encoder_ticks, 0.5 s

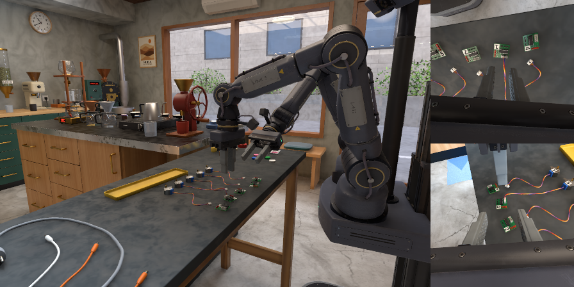R joints -31 35 13 113 115 9 33, 395 196 113, 29 80 -53, 94 -34 0, 46. L joints 10 15 7 96 -23 70 -15, 438 304 102, 0 0 -100, 34 94 0, 21. Torso joints 429. Camera 148 1040 349, 40 -89 -21, -91 -41 0
1691,2442,2194,3330,3358,2145,2424,46,2160,2215,2123,3137,1787,2846,1875,21,429

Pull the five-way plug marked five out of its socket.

1590,2520,2084,3286,3462,2206,2355,46,2176,2232,2112,3181,1774,2775,1871,21,429
